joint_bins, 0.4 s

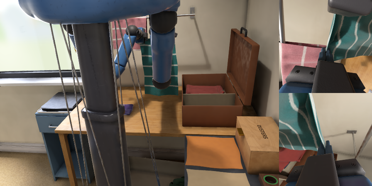R joints -23 22 119 -26 -75 -79, 656 -76 1232, 93 -6 -36, 36 8 93, 6. L joints -23 18 126 -22 -78 -72, 624 72 1232, 93 0 -36, -36 -8 -93, 6. Torso joints 749. Base. Camera -895 -507 1516, 85 37 -38, 37 -93 -8

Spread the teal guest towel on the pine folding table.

125 127 117 126 122 131 16 134 125 123 138 122 129 0 128 128 128 128
